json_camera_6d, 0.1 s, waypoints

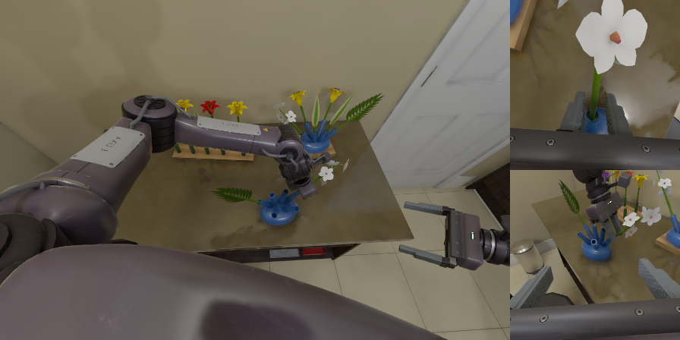R 372 137 506, -83 -14 55, 45 -74 49, 110. L 173 59 712, 34 32 88, 36 82 -44, 26. Base. Camera 746, 0 -55 -83
{"right": {"position": [0.372, 0.137, 0.506], "rotation": [-0.335, -0.653, -0.679, 0.453, -0.744, 0.491], "gripper": 0.110}, "left": {"position": [0.173, 0.059, 0.712], "rotation": [0.867, -0.471, -0.163, 0.363, 0.820, -0.443], "gripper": 0.026}, "base": [0.000, 0.000, 0.000]}

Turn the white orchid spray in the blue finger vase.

{"right": {"position": [0.372, 0.137, 0.506], "rotation": [-0.336, -0.653, -0.679, 0.453, -0.744, 0.491], "gripper": 0.110}, "left": {"position": [0.171, 0.061, 0.713], "rotation": [0.856, -0.489, -0.169, 0.387, 0.821, -0.420], "gripper": 0.026}, "base": [0.000, 0.000, 0.000]}
